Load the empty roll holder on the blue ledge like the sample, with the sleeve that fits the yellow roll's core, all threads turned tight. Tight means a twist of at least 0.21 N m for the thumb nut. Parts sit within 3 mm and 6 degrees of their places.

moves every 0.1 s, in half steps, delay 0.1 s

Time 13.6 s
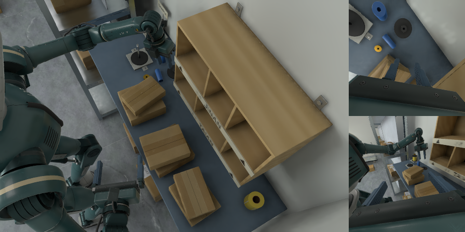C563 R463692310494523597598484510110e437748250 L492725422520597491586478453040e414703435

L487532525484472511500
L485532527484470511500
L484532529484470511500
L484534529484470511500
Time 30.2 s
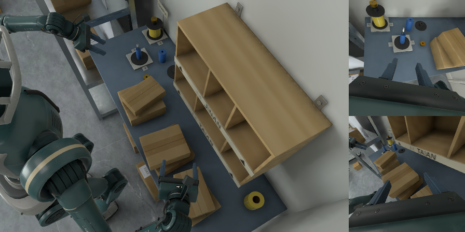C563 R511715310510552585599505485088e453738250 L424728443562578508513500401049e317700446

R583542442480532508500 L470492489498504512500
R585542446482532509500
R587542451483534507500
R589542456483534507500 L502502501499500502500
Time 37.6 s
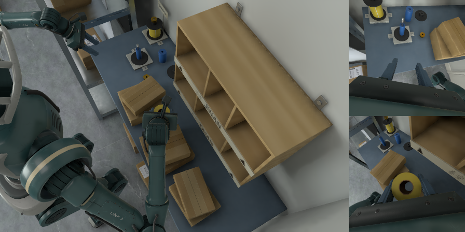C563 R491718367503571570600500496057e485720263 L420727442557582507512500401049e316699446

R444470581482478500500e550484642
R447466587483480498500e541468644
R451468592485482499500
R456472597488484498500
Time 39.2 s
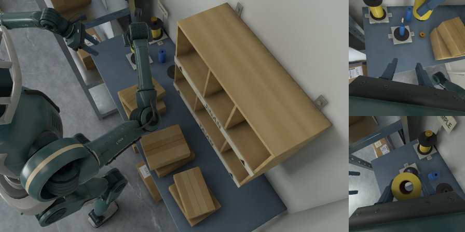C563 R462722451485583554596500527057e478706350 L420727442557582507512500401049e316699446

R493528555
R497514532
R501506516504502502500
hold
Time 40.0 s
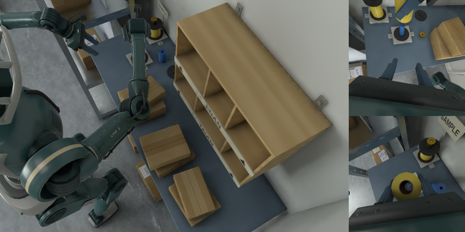C563 R460728462486582556597500525057e469703359 L420727442557582507512500401049e316699446

R498544508
R499548502
R501544498
R500534500
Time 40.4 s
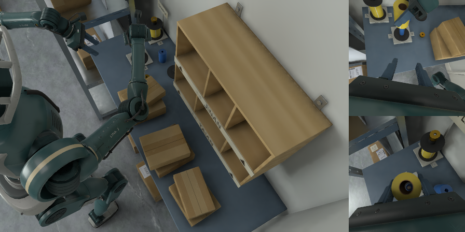C563 R460737463486582556597500525057e467706359 L420727442557582507512500401049e316699446

R500536500
R501554498 L500500500
R504582497
R501570503
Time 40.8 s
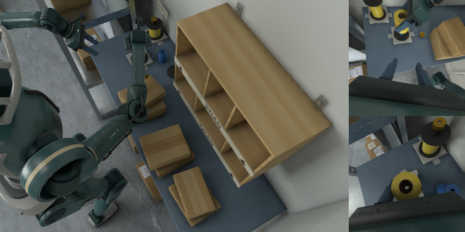C563 R460745463486582556597500525057e466709358 L420727442557582506512500401049e316699446

R500554500
R499542502
R499516502
R499512502
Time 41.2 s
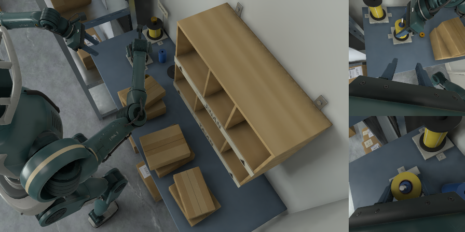C563 R460754463485581557597500525057e465714356 L420727441557582507512500401049e316699446

hold
hold
R499512502496500500515
hold
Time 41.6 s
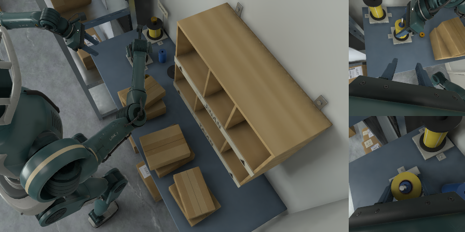C563 R460755463485582556597500525062e465714357 L420727442557582507512500401049e316699446

hold
hold
R501496498500500500510
R504486493
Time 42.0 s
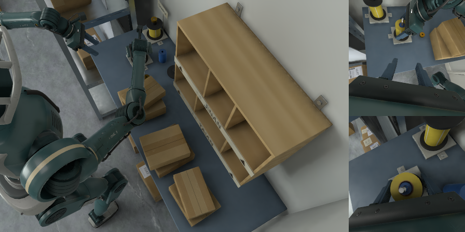C563 R460755463485582555597500525081e464713357 L420727442557582507512500401049e316699446

R506470485
R508446472e528506476
R509428462
R507416452500498500500
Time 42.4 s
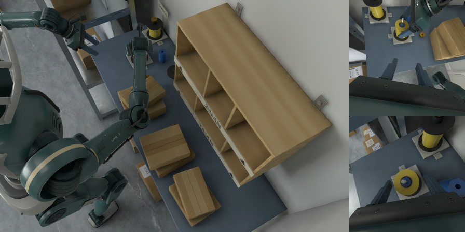C563 R461745458486582556597500525082e470714353 L420727442557582506512500401049e316699446

R504412446500494500500
R500412439500492500500
R499414434500492500500
R496418426497492501500
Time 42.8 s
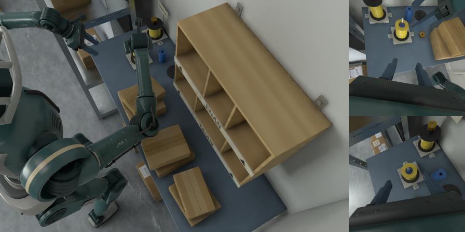C563 R462727445484582556596499529082e479712346 L420727442557582506512500401049e316699446

R495424420497492501500 L503500499500500500505
R496430418500492500500 L514504494500498500500
R496432414500494500500e531492462 L533508488501496498500
R494436409497494501500e528492465 L561514478501494498500
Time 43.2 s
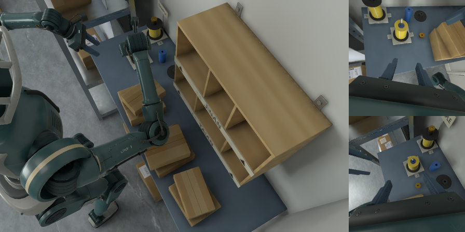C563 R461711428481582555594499533082e487709338 L423728440557582507513500401049e320701447

R492440408497492501500 L583520471501490498500
R495444407499492502500 L598524468501488498500
R493446406499492502500e539470448 L604522469501488498500e614528502
R492448403498492499500e545454436 L608520476501490498500
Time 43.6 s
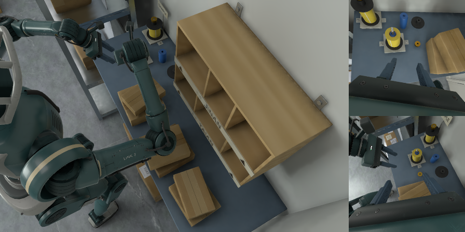C563 R460701411479581554593500537082e491708332 L440732435558581511519500402054e336707449

R493450401498492499500e542450429 L607518486501490498500
R493454401497492501500e538448423 L610516497501492498500
R494460409497492501500e528458434 L610512506502492496500
R494470431499492502500e516478452 L609510512502492496500
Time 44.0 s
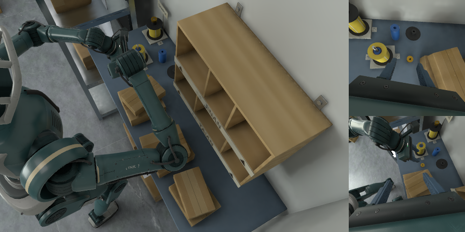C563 R459690391477582552591499542082e500698317 L463735433557580515526500403054e360710446

R495480454499494502500 L608508519499492497500
R499492477 L606516522499494497500
L600528521501494498500
R500500500 L583546514502494496500
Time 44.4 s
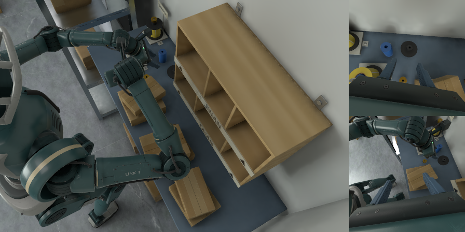C563 R458687382475582552590500545082e502695310 L486738437557580518531500405054e379709439

L563556509502494496500
L538552504
L521538502
L508522502
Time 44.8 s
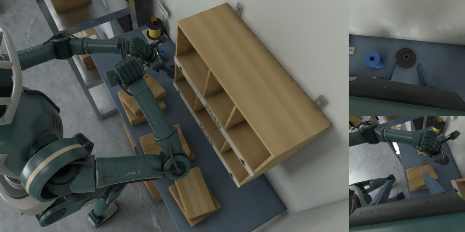C563 R458687382474582551589500545082e502695310 L498748438558579521534500406054e391710430

L504510502
L501504503
hold
hold
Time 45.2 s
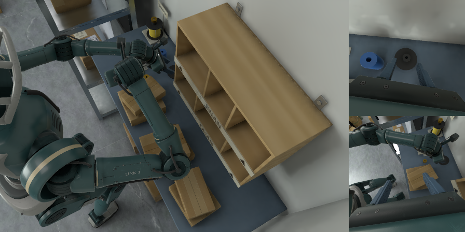C563 R458687383474582551589500545082e502695310 L498750438558579521534500406054e392711429

hold
L507512504
L517526507
L522536509
L524536510500500500486
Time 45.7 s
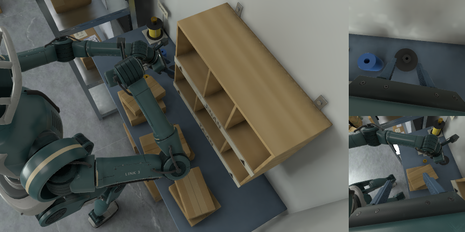C563 R458687383474582551589500545082e502695310 L501754439558579521534500406054e395712426

L522532509
L517522507
L510510503
hold
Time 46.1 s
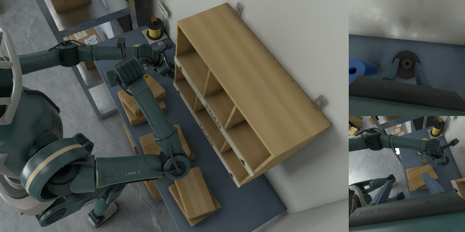C563 R458687382474582551589500545082e502695310 L505760441558579521534500406040e399711421

L500500500
L500500500500500500460
hold
L500500500
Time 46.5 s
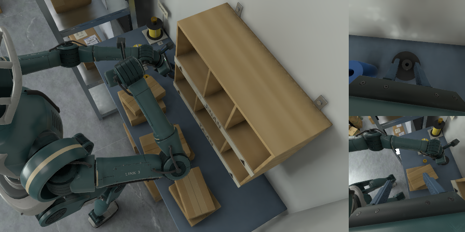C563 R458687383474582551589500545082e502695310 L505760441558579521534500406035e399711421

hold
hold
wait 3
L500486500
L498470499500498500500
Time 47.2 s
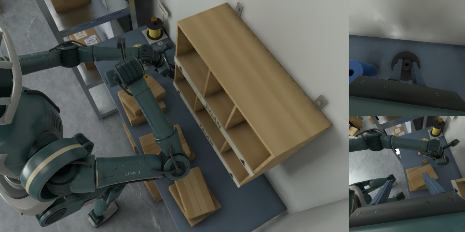C563 R458687383474582551589500545082e502695310 L505760441558579521534500406024e399711422

L495448497500494500500
L487432495500490500500
L477416497500486500500
L462414503500482500500
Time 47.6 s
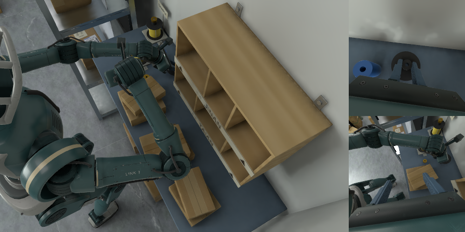C563 R458687383474582551589500545082e502695310 L503748440557579524539500408024e396707427

L446418512500478500500
L432430525499476502500
L422446536499474502500
L414462543499474502500
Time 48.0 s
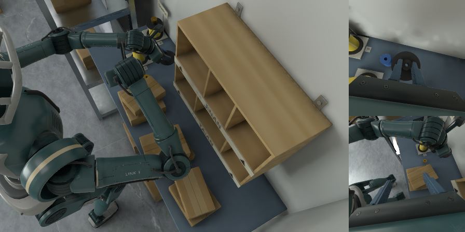C563 R458687383474582551589500545082e502695310 L491732443552579533553500415024e388703436

L409478547500476500500
L407490548500476500500
L410506545499476502500
L418516540499476502500
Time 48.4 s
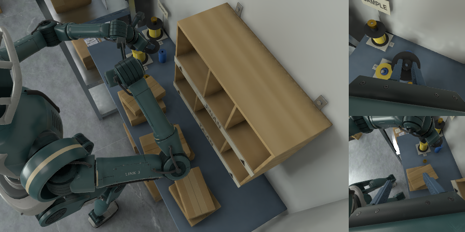C563 R458687383474582551589500545082e502695310 L472727453546578542567500426024e374705443

L439520529499482502500
L462516516500490500500
L483510507500494500500
L494506503
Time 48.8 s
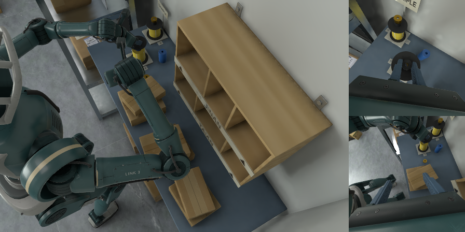C563 R458687383474582551589500545082e502695310 L461730458541579546574500433024e367706445

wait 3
L500500500
hold
hold
L502502501
L506506501
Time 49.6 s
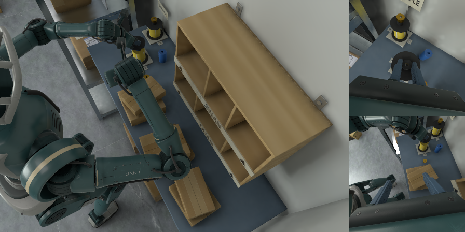C563 R458687383474582551589500545082e502695310 L460731458541579546575500434024e367707445

L506512501
L502516501
L500516500
L500516500
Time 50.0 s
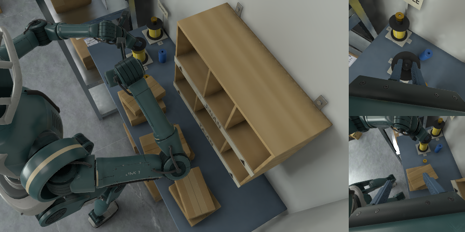C563 R458687383474582551589500545082e502695310 L461733458541579546575500434024e367708445

hold
hold
hold
L500514500
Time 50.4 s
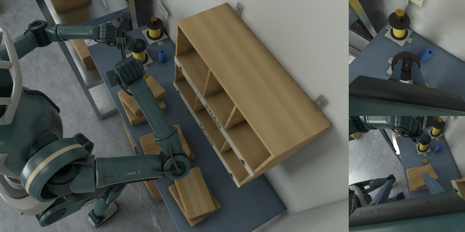C563 R458687383474582551589500545082e502695310 L461735458541579546575500434024e367709445

L500526500
L498530499
L500522500
L500514500
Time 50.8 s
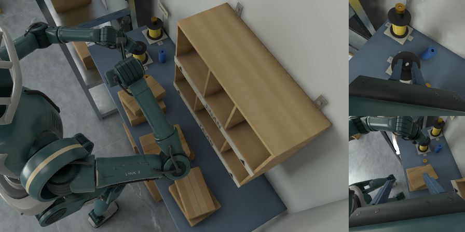C563 R458687383474582551589500545082e502695310 L461741458541579547575500434024e366711444

L500506500
hold
hold
L500506500499500502516
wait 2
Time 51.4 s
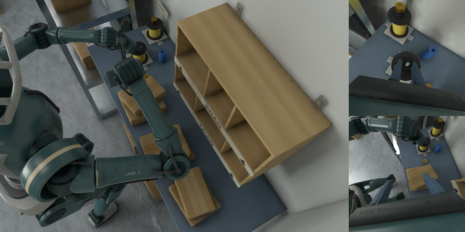C563 R458687382474582551589500545082e502695310 L461741458541578547575500434026e366711444

hold
hold
hold
L497498496499500502510
L491486491
